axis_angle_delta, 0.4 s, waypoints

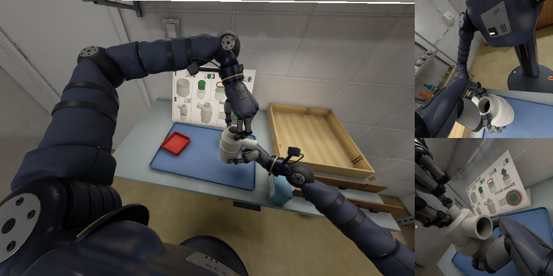R 434 104 122, -41 88 -24, 90 43 0, 61, tips 15 8 125, 24 84 125, 6 84 125, -10 42 56, -22 42 50. L 432 108 233, 0 1 -100, 57 82 0, 33, tips 13 -23 124, 24 -70 125, 6 -72 125, -10 -41 60, -21 -40 54. Camera 121 37 534, 60 31 -74, 46 -89 0

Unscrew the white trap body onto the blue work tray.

right position: 0.0 -0.1 0.0; rotation: 0.14 -0.52 -0.84 0.2; gripper: 4.6; thumb: 0.3 3.5 -0.7; index: -0.1 -1.9 -0.3; middle: 0.0 -1.7 -0.3; ring: 0.0 -0.1 0.0; little: 0.0 0.0 0.0
left position: -0.1 0.0 0.1; rotation: 0.00 -0.01 1.00 49.3; gripper: 1.9; thumb: 0.6 -1.9 -0.5; index: -0.2 0.9 -0.2; middle: 0.0 1.2 -0.4; ring: 0.0 -0.1 -0.4; little: 0.0 0.0 -0.3
